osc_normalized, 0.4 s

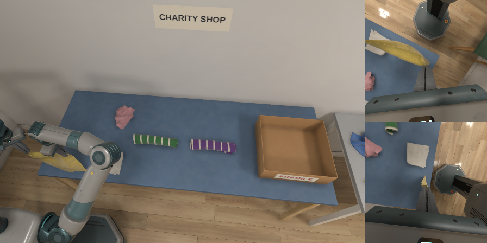R 433 -104 1124, 1 0 -100, -100 0 -1, 2. L 434 117 1124, 0 0 -100, -57 82 0, 2. Base. Camera 3 -807 2245, 53 7 -85, 10 -99 -2

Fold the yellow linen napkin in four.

[0.015, 0.001, -0.041, -0.008, 0.028, 0.000, 1.00, 0.014, -0.001, -0.041, 0.000, 0.000, 0.000, 0.95, 0.000, 0.000, 0.000]
